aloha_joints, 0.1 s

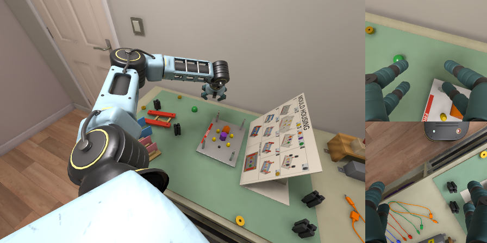R joints -23 129 43 126 127 -80 -35, 358 -201 301, 0 0 -100, 0 100 0, 112, tips 19 -66 131, 19 66 131, -19 66 131, -19 -66 131. L joints 110 68 -120 93 -118 68 -12, 570 487 181, 40 41 -82, 72 -70 0, 49, tips 19 33 131, 19 -32 131, -19 -33 131, -19 32 131. Torso joints 704. Base. Head 56 45. Camera 99 68 606, 40 58 -71, 83 -56 0
[1.916, 1.192, -2.090, 1.618, -2.063, 1.181, -0.206, 0.44, 0.019, 0.033, 0.131, 0.019, -0.032, 0.131, -0.019, -0.033, 0.131, -0.019, 0.032, 0.131, -0.397, 2.260, 0.752, 2.194, 2.221, -1.393, -0.617, 1.00, 0.019, -0.066, 0.131, 0.019, 0.066, 0.131, -0.019, 0.066, 0.131, -0.019, -0.066, 0.131, 0.704, 0.000, 0.000, 0.000, 0.974, 0.786]

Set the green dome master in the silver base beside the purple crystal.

[1.875, 1.232, -2.095, 1.508, -2.103, 1.138, -0.204, 0.44, 0.019, 0.032, 0.131, 0.019, -0.032, 0.131, -0.019, -0.032, 0.131, -0.019, 0.033, 0.131, -0.397, 2.261, 0.753, 2.193, 2.221, -1.393, -0.617, 1.00, 0.019, -0.066, 0.131, 0.019, 0.066, 0.131, -0.019, 0.066, 0.131, -0.019, -0.066, 0.131, 0.704, 0.000, 0.000, 0.000, 0.974, 0.786]
